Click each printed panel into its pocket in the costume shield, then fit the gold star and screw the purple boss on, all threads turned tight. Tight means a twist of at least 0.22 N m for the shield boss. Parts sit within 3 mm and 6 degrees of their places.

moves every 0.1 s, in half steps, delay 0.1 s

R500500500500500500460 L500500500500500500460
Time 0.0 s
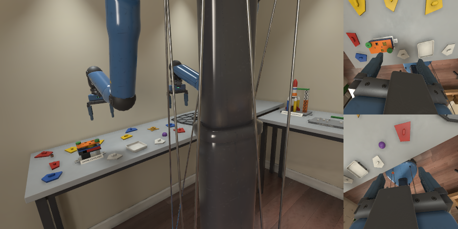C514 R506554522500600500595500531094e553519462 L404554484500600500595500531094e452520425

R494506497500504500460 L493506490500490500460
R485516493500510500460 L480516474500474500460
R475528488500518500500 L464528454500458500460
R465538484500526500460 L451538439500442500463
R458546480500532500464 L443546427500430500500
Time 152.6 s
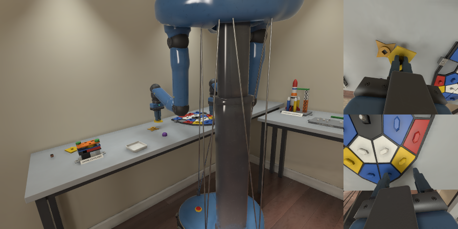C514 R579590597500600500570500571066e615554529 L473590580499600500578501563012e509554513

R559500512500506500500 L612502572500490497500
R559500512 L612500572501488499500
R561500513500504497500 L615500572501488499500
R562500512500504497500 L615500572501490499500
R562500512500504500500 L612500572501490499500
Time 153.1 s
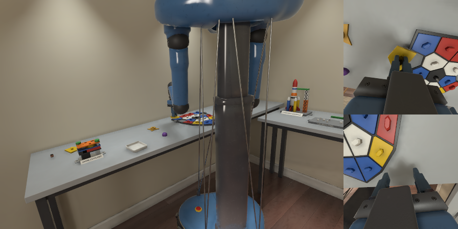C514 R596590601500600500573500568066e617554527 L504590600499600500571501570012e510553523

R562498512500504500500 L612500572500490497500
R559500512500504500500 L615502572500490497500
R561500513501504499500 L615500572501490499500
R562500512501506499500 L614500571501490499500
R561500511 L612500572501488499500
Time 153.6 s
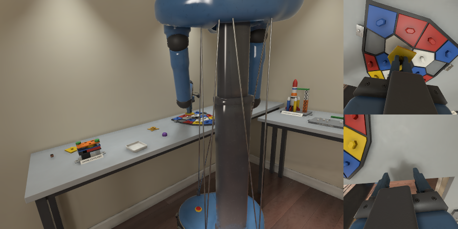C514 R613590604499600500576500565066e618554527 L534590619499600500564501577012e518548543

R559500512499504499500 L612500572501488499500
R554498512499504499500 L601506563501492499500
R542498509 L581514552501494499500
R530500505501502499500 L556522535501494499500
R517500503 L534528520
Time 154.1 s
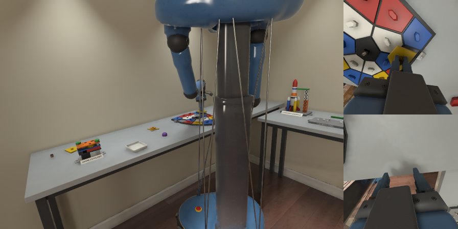C514 R626590607500600500578500563066e619554530 L558593635500600500558500581012e530537560

R506498500 L515526510
L504518504
R500498500 L501508501
hold
hold
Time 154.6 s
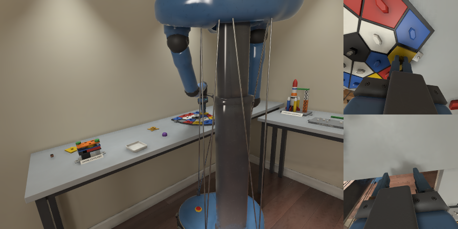C514 R627590607500600500578500563066e619554530 L560598636500600500558500582012e531536561

hold
L499502501
L496504504500498500500
L497504503
L499506501
L500508500
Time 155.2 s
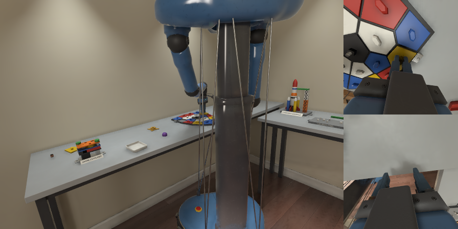C514 R627590607500600500578500563066e619554530 L560599637500600500557500582012e531535562

L499512499
L499520499
L499530501
L499532501
L499538501
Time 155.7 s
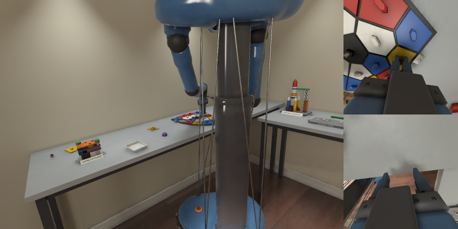C514 R627590606500600501578499563066e619554530 L560600636500600501557500582012e532534563

L499540501
L499536501
L499522501
L499504501
L499498501
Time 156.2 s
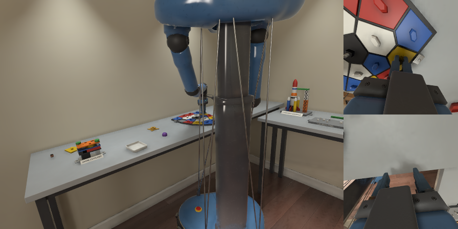C514 R627590606500600501578500563066e619554530 L560600636500600501557499582012e531535562

L499496501
hold
hold
hold
hold
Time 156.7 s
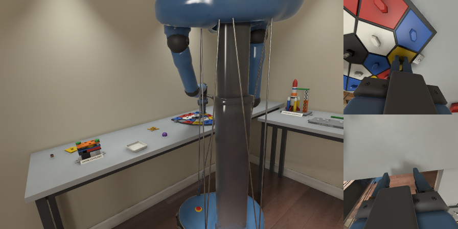C514 R627590607500600500578500563066e619554531 L560600636500600500557500582012e531535562

L500500500
hold
hold
hold
L500500500500500500522
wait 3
L499500499
hold
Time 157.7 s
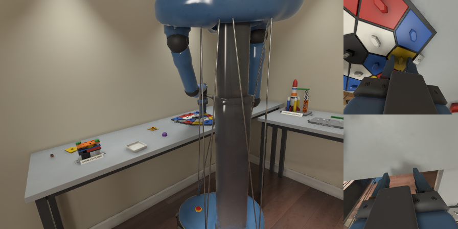C514 R627590607500600500578500563066e619554530 L560600636500600500557500582034e531535562

L500492500
L499472501
R493500499 L490456496
R477500497 L472454483500502500500
R460500497 L448464467
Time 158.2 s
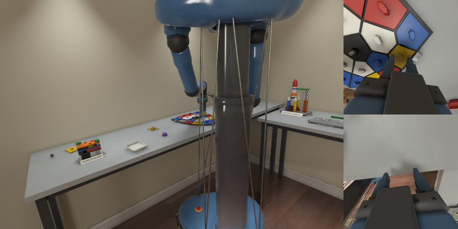C514 R625590607500600500578500563066e619554530 L557592635500600501558500582034e529537559

R443498494 L421482451499504501500
R431498492 L405498440499506501500
R422500492 L395502432500506500500
R418500493 L388502428500506500500
R418500493 L385502428499506501500
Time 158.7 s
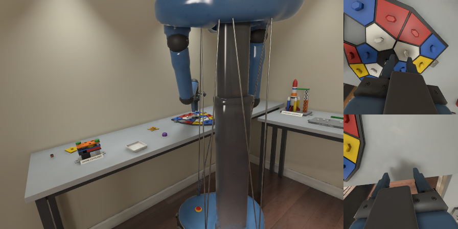C514 R608590605501600500578499563066e617554529 L534590620500600501561499579034e517549541

R418500493 L386502429499506501500
R418500493 L388500428499506501500
R418498493 L386500427499504501500
R418498493 L385502428499504501500
R418500493 L385502428499506501500
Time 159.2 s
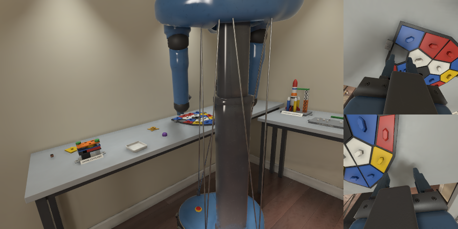C514 R583590603501600500578499563066e614554533 L500590599500600501565499576034e510554522

R418500493 L386502429499506501500
R418500493 L386502429499506501500
R417498495 L385500428499506501500
R418498493 L385500428499506501500
R418500493 L386502429499506501500
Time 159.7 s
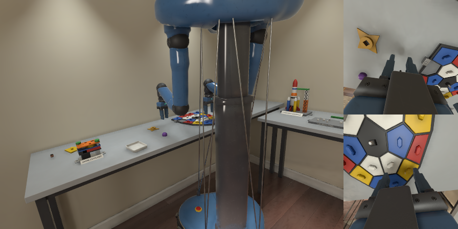C514 R562590601501600500578499563066e606552539 L472590581501600500569499572034e509554514

R418500493 L386502429499506501500
R418498493 L385500428500506503500
R418498493 L383500427500506503500
R417500492 L385502428499506501500
R417500492 L383500429499506501500
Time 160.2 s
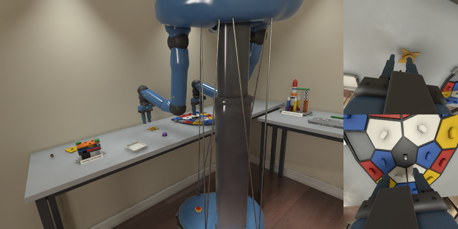C514 R539590599501600500578499563066e594548546 L441590561501600501573499568034e502554516

R417498495 L383500429499506501500
R417498495 L383500427499506501500
R418498493 L383500427499506501500
R419498492 L385500428
R418500493 L385500428500504503500
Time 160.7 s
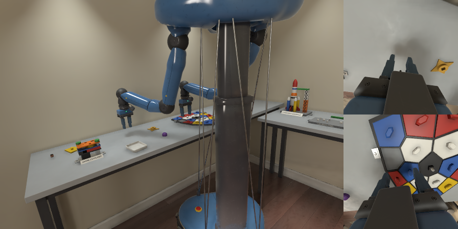C514 R516590598501600500578499563066e578540551 L410590541501600500577499564034e482549518

R422500492 L390500431500506503500
R435498494 L407500442499506501500
R452498497 L430498457
R470498498 L455498471499502501500
R484498498 L476498484
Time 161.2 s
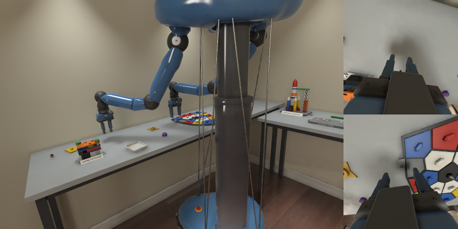C514 R498590596501600500578499563066e566531554 L386590526501600500579499561034e464541515

L492498494
hold
R500500500
hold
hold
hold
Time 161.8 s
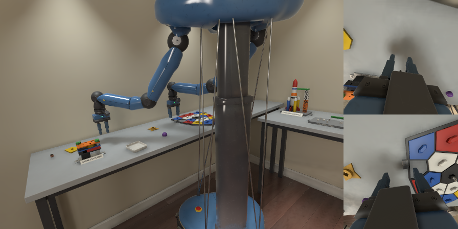C514 R497590596500600500578500563066e565530554 L384590524500600500580500560034e463540515

B499502500
B496507500
L499500499 B493513499
R497500497500502500500 B490519499
B487524500
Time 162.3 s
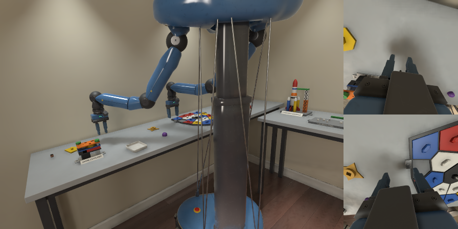C514 R493590593500600500578500562066e561530551 L380590522500600500580500560034e458540512

R496500499500500500500 B484528500
B482531499
B482533499
R501498499 B481534499
B481534499
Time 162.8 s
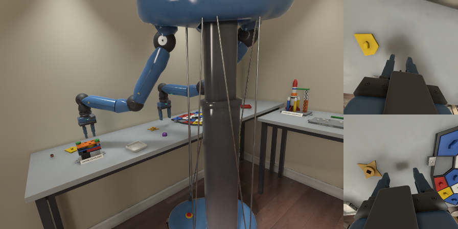C514 R476590581500600500578500562066e545530539 L363590510500600500580500560034e442540501

B481534499
B483532499
B484529499
B486525500
B488521500
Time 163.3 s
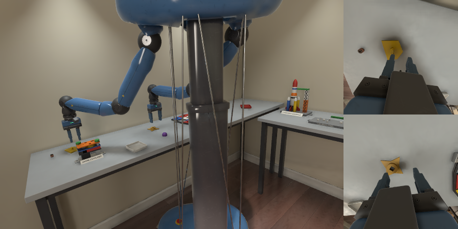C514 R460590570500600500579500562066e529530528 L347591499500600500580500560034e426540490

B491516500
B494511499
hold
hold
hold
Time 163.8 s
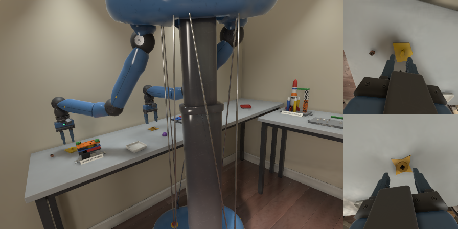C514 R456590566500600500579500562066e525530525 L342591496500600500580500560034e421540486

hold
hold
hold
R500520500 L500520500
R501538501 L501536504
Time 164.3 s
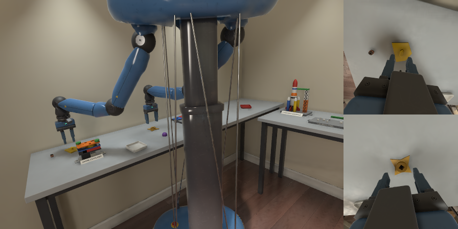C514 R456592567500600500579500562066e525530525 L343592496500600500580500560034e422540487

R504536501 L503532506
R501522501 L503520503
R500510500 L501510499
hold
hold
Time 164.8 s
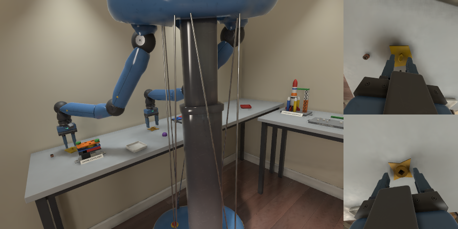C514 R457597567500600500579500562066e524530525 L343597497500600500580500560034e422541487

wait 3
R501500501 L501498501
hold
R501500501 L501500501
hold
hold
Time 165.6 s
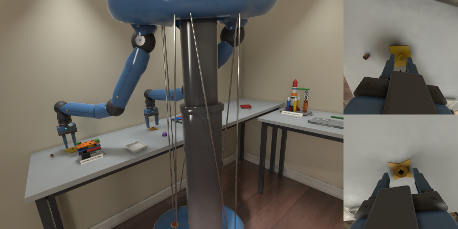C514 R457598567500600500579500562066e525530525 L343597497500600500580500560034e422541487

hold
R501510499 L503506500
R503518500 L503514500500502500500
R503522500 L501518501
R501520501 L500516500
R500516500 L500512500
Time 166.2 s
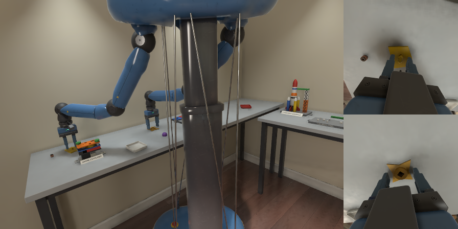C514 R457602567500600500579500562066e524530526 L344601497500600500581500559034e423541487

R500510500 L500508500
R500504500
hold
hold
R500500500500500500460 L501500499500500500466
R501500499499500499460
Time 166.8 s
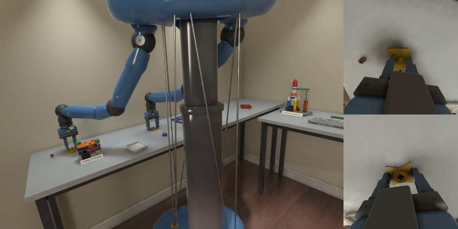C514 R457604567500600500579500562066e524529526 L344602497500600500581500559034e423541487

R500500500500500500460
R500500500500500500460 L500498500
R500500500500500500490
R500500500500500500490
R500500500500500500490
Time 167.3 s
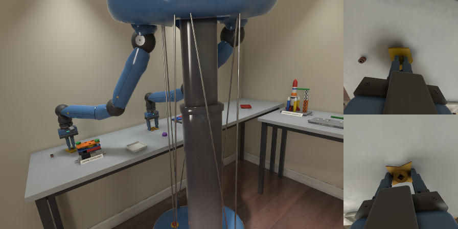C514 R457604567500600500579500562054e523529526 L344602497500600500581500559012e423541487

hold
R501488499 L500490500
R501470499 L500470500
R508458503501498499500 L513456507
R523454506501496499500 L532454519501502501500
R539460512500494500500 L556462532
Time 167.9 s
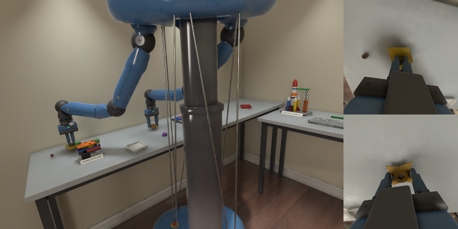C514 R459595568500600501578499563054e526532525 L347594499500600500581500559012e426543487

R556470518500490500500 L577474545500504500500
R568480523499488499500 L593486558499506499500
R573492526499488499500 L604494563500506497500
R575498525500486500500 L608500565501506499500
R575500525500486500500 L608502565501506499500
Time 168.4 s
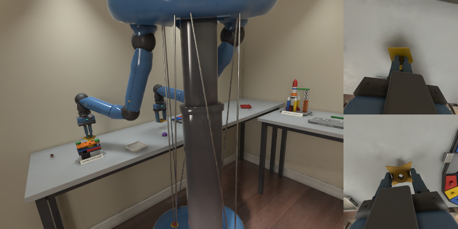C514 R479591575500600500569500572054e539540524 L375590517499600500584501554012e446551489

R576500523500486500500 L607500566501506499500
R576500523500486500500 L610500566501506499500
R575500525501486499500 L610502566501506499500
R575498525501488499500 L607502566500506497500
R575500525499488499500 L607500566500506497500
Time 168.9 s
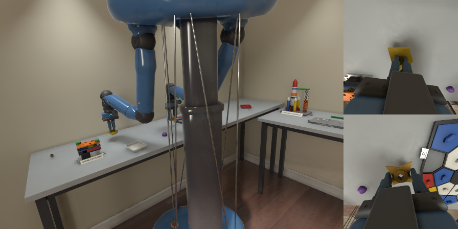C514 R500591582500600500559500581054e551545522 L405590535500600500587500549012e463554486

R575500525499486499500 L610500566501506499500
R575500525501486499500 L608500568501506499500
R576498523501486499500 L608502568501508499500
R576498523500486500500 L608502568501508499500
R575500525500486500500 L608500568501506499500
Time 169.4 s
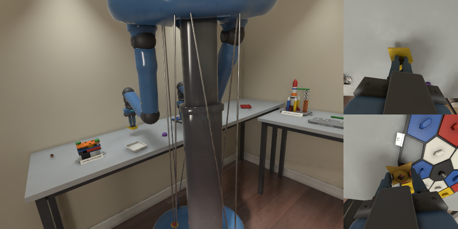C514 R521591589500600500548500588054e560548521 L434590553499600500590501543012e468554484

R576500526500486500500 L608500568501506499500
R576498526500488500500 L610502566500506497500
R575498525500488497500 L608500568500506497500
R575500525500486497500 L608500568500506500500
R576500523500486500500 L610500569501506499500
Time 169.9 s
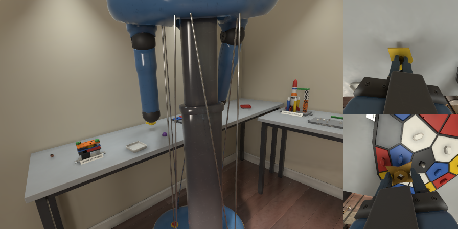C514 R540591596500600500537500593054e567549522 L461590569499600500592501538012e469553493

R576500523500486500500 L610500569501506499500
R575500525501486499500 L608500568501506499500
R575498525501486499500 L610500569501506499500
R575498525500488500500 L610500569500506497500
R575498525500488500500 L611498568499506499500
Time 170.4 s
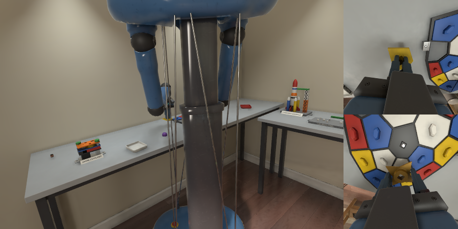C514 R561591602500600500524500597054e573548525 L491590588500600500594500533012e476549511

R569498525501488499500 L600502562500506500500
R558498519501490499500 L584510552501504499500
R541498513499492499500 L560520539501504499500
R524496507499494499500 L538528524
R511494503 L520526514
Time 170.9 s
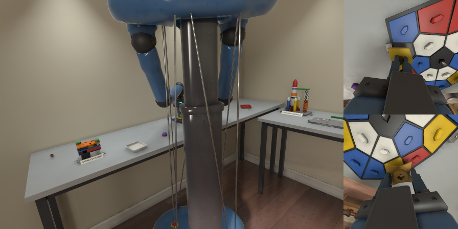C514 R576590607501600500515500599054e576547529 L511595600499600500596501529012e485541525

L507518507
R500496500 L500512500
R500498500
hold
hold
L499502499
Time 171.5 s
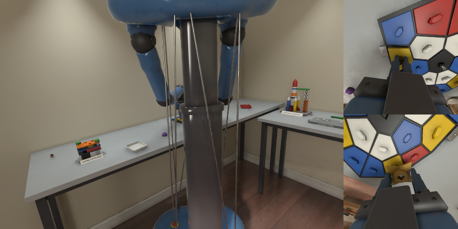C514 R576590607501600500515500599054e577547529 L512597601500600500596500529012e486541525

L497504497500498500500
L497506497
L499506499
L500510500
L500514500
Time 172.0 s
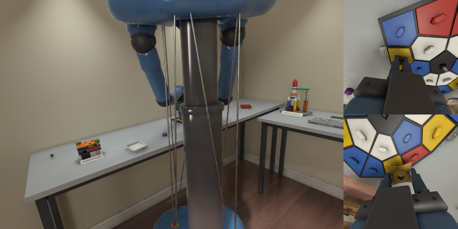C514 R576590607501600500515500599054e577547529 L511599600500600500595500530012e485541525

L500518500
L500524500
L499532499
L499538499
L499538499
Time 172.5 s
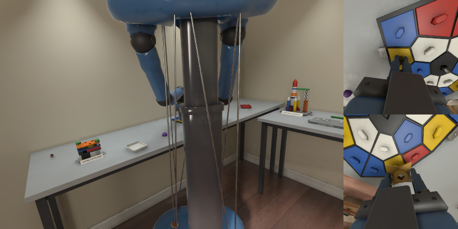C514 R576589606501600500515500599054e577547529 L511600601500600501595500530012e485541526

L499534499
L499520499
L499504499
L499498499
L500496500
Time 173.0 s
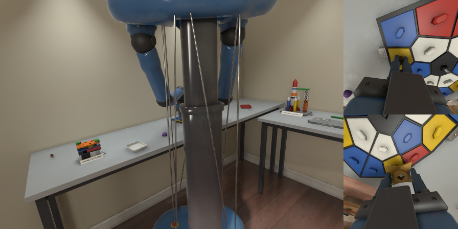C514 R576590608501600500515500599054e577547529 L511600601500600501595500530012e485542524

L500494500
hold
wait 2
L500498500500500500500
hold
hold
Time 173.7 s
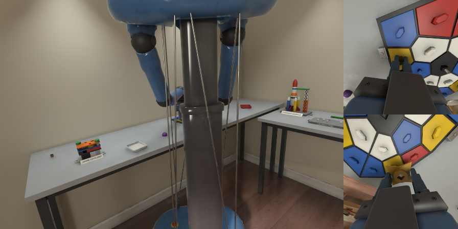C514 R576590607501600500515500599054e577547529 L511600601500600501595500530012e485541525

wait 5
L500500500500500500540
L500500500500500500540
L500500500500500500540
L500500500500500500540
L500500500500500500539
hold
hold
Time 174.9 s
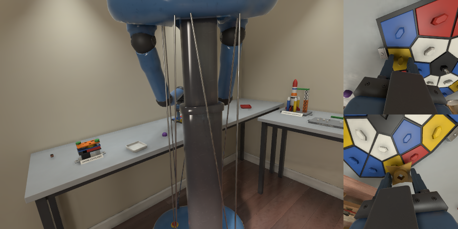C514 R576590607501600500515500599054e577547529 L512600601500600501595500530051e485541525

hold
hold
hold
L493494496
L493476496
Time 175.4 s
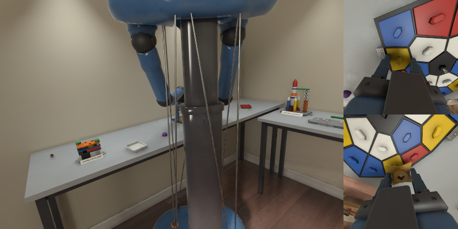C514 R576590607501600500515500599054e577547529 L512600601501600501595499530055e485541525

R497498500501500501500 L492456491497496503500
R487498498 L486448472499490501500
R475498500 L477460447500482500500
R460500502 L464478423500474500500
R450500504 L456494403499466501500
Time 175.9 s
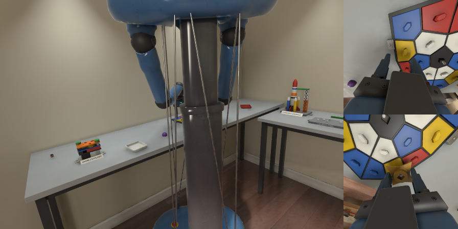C514 R572590608500600500515500599054e575547529 L508590593500600501592499539056e482547515

R443500502 L449502388499460501500
R438500502 L446502379500458500500
R438500502 L443502376499456499500
R439498504 L443502376497456500500
R439500504 L445502378499456501500
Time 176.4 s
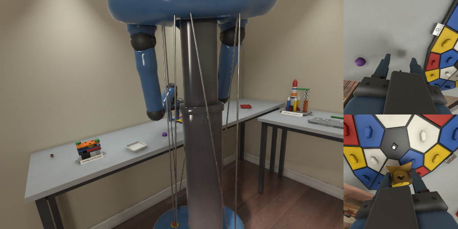C514 R556590609500600500515500599054e569545531 L493590562500600501570499571056e471554484

R441500505 L446502382499458501500
R450500504 L454502399497464500500
R460500502 L466504422499472499500
R475500503 L478516449500482500500
R486500503 L488526470499490501500
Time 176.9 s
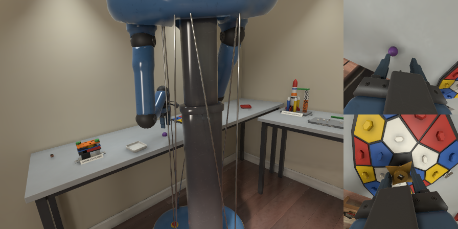C514 R542590609500600500515500599054e565544534 L482591535501600501543499590056e465551458

L495524486
L499516496500498500500
L500508500
hold
hold
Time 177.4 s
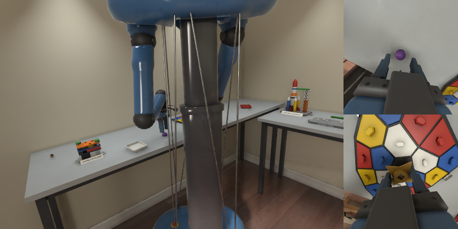C514 R541590610500600500515500599054e564543534 L480596532500600500540500592056e465551455

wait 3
R499498499
hold
hold
L499502499
L499514499
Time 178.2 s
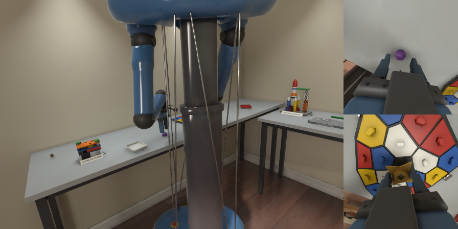C514 R541590610500600500515500599054e564543534 L480596532500600500540500591056e465551455

L497526500
L497528500
L499526499
L500518500
L500512500
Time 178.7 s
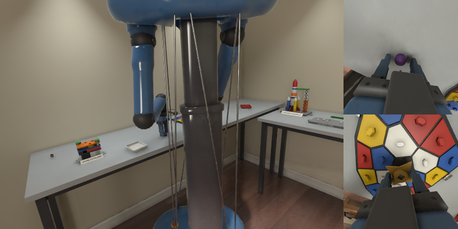C514 R541590610500600500515500599054e564543534 L480603532500600500540500591056e465550454

L500506500
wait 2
L501500499500500500460
L501500499500500500460
L500498500500500500460
L500498500500500500460
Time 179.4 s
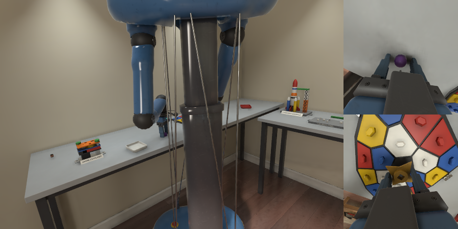C514 R541590610500600500515500599054e564543534 L480603532500600500540500591045e465550454

L500500500500500500462
hold
L500496500
L500480500
R500500500 L500462500
